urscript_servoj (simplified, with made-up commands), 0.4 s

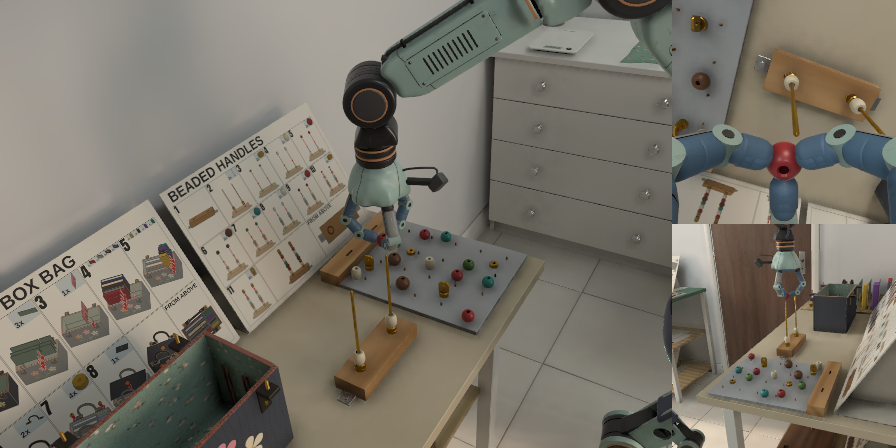R joints -15 26 86 -3 61 -49, 510 136 1014, -1 -1 -100, 42 91 -1, 17, tips 0 -16 133, 14 8 133, -15 8 133. Torso joints 270. Base. Camera 231 906 1610, 35 -75 -56, -93 -36 -10
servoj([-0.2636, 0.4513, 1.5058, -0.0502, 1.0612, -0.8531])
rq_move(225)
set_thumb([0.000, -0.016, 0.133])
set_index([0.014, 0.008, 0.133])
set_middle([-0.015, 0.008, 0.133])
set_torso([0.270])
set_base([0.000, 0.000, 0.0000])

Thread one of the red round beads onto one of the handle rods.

servoj([-0.4017, 0.5642, 1.2916, -0.0599, 1.1681, -0.7175])
rq_move(251)
set_thumb([0.000, -0.014, 0.131])
set_index([0.011, 0.006, 0.131])
set_middle([-0.011, 0.006, 0.131])
